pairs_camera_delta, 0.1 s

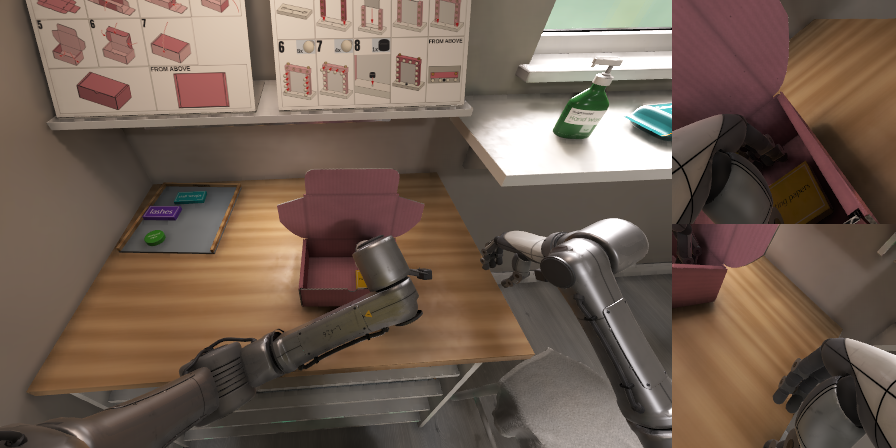R 369 112 669, 0 71 71, -31 -67 67, 36, tips 14 25 134, 25 77 135, 7 77 135, -11 77 132. L 89 130 710, 0 71 71, 0 71 -71, 95, tips 10 2 135, 24 -106 137, 6 -112 135, -12 -112 132. Base. Head 2 45. Camera 1373, 0 -71 -71

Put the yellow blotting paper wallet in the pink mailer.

R: position x=+0 y=+0 z=+0 rotation rx=+0.0 ry=+0.0 rz=-0.1 grip=+1 thumb thumb_x=+0 thumb_y=+0 thumb_z=+0 index index_x=+0 index_y=+1 index_z=+0 middle middle_x=+0 middle_y=+0 middle_z=+0 ring ring_x=+0 ring_y=+0 ring_z=+0 | L: position x=-4 y=-36 z=-38 rotation rx=+3.7 ry=+0.2 rz=+0.2 grip=+5 thumb thumb_x=-1 thumb_y=+5 thumb_z=-1 index index_x=+0 index_y=-5 index_z=-1 middle middle_x=+0 middle_y=+0 middle_z=+0 ring ring_x=+0 ring_y=+0 ring_z=+0 | base forward=+0 left=+0 turn_left=+0.0
